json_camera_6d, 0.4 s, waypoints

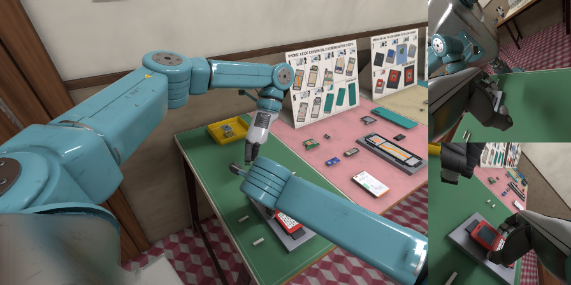R 172 170 496, 1 75 66, 89 -31 34, 45, tips 14 17 124, 21 76 125, 4 77 125. L 103 39 558, -5 74 67, 31 -62 72, 27, tips 16 -18 107, 16 -76 108, 6 -44 74. Base. Camera 490, 0 -75 -66
{"right": {"position": [0.172, 0.170, 0.496], "rotation": [-0.465, -0.585, 0.664, 0.885, -0.314, 0.343], "gripper": 0.045, "thumb": [0.014, 0.017, 0.124], "index": [0.021, 0.076, 0.125], "middle": [0.004, 0.077, 0.125]}, "left": {"position": [0.103, 0.039, 0.558], "rotation": [-0.948, -0.247, 0.199, 0.313, -0.622, 0.717], "gripper": 0.027, "thumb": [0.016, -0.018, 0.107], "index": [0.016, -0.076, 0.108], "middle": [0.006, -0.044, 0.074]}, "base": [0.000, 0.000, 0.000]}

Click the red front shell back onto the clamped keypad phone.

{"right": {"position": [0.172, 0.169, 0.495], "rotation": [-0.466, -0.587, 0.662, 0.885, -0.308, 0.349], "gripper": 0.051, "thumb": [0.014, 0.013, 0.124], "index": [0.021, 0.079, 0.125], "middle": [0.004, 0.079, 0.125]}, "left": {"position": [0.103, 0.040, 0.558], "rotation": [-0.948, -0.247, 0.199, 0.313, -0.622, 0.718], "gripper": 0.027, "thumb": [0.017, -0.018, 0.107], "index": [0.016, -0.076, 0.108], "middle": [0.006, -0.044, 0.074]}, "base": [0.000, 0.000, 0.000]}
